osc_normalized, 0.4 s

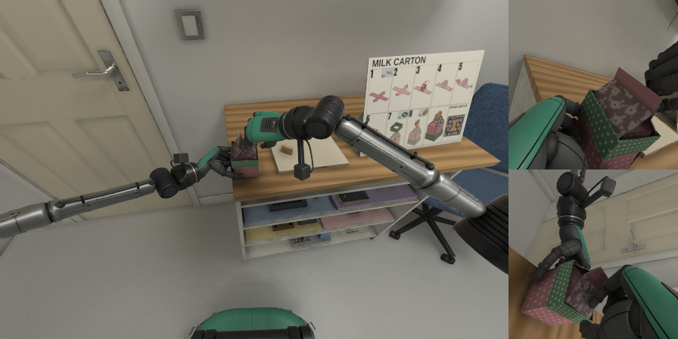R 538 -26 110, 55 4 -83, 15 98 15, 8, tips 15 31 125, 15 66 126, 6 43 74, -10 41 66, -21 40 59. L 538 26 30, 2 -92 -40, -99 5 -16, 45, tips 15 -7 124, 15 -91 126, 7 -43 70, -10 -41 62, -21 -40 56. Base. Head -2 41. Camera 140 -2 449, 67 -2 -74, -3 -100 0

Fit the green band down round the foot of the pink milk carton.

[0.000, -0.038, 0.096, 0.000, 0.000, 0.000, 0.85, 0.000, 0.000, 0.000, 0.006, -0.008, -0.003, 0.000, 0.000, 0.000, 0.000, -0.007, 0.005, 0.000, 0.000, 0.000, 0.000, 0.000, 0.000, 0.000, 0.000, 0.000, 0.09, 0.006, -0.001, 0.000, 0.000, 0.000, 0.000, 0.000, 0.000, 0.000, 0.000, 0.000, 0.000, 0.000, 0.000, 0.000, 0.000, 0.000, 0.000, 0.000, 0.000]
